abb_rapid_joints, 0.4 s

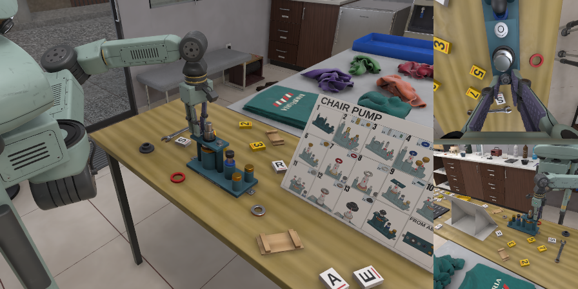R joints -67 110 74 114 65 96 44, 635 39 135, 0 0 -100, -100 8 0, 21. Torso joints 579. Base. Camera 107 -588 598, 58 61 -54, 71 -70 -2
MoveAbsJ [-67.4,109.9,73.7,114.3,65.1,95.7,43.5], vmax, fine, tool0;
g_MoveTo 21.4;
Set_torso [579.2];
Set_base [0.0,0.0,0.0];

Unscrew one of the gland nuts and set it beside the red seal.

MoveAbsJ [-65.7,104.8,70.7,114.2,68.2,100.6,93.2], vmax, fine, tool0;
Set_base [0.1,0.1,0.0];
